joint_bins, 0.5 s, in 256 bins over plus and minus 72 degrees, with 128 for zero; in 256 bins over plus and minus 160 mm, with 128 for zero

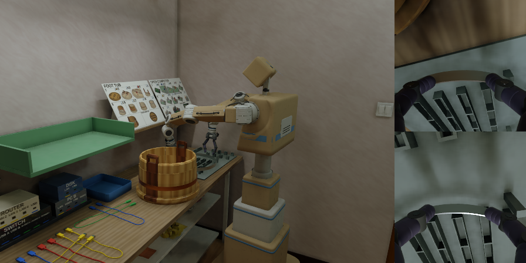R joints 93 7 -122 67 -53 16 -17, 468 -125 71, 2 14 -99, -99 14 0, 60, tips 0 -39 146, 0 38 147. L joints 88 12 -124 40 -55 38 -58, 515 219 70, -3 -27 -96, 99 -14 0, 60, tips 0 39 146, 0 -38 146. Torso joints 546. Base. Camera -599 1608 716, 55 -80 -24, -82 -57 2

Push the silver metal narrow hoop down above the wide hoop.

122 124 126 121 131 127 126 120 128 128 128 128 128 128 122 124 125 121 133 129 129 121 128 128 128 128 128 128 128 128 128 128
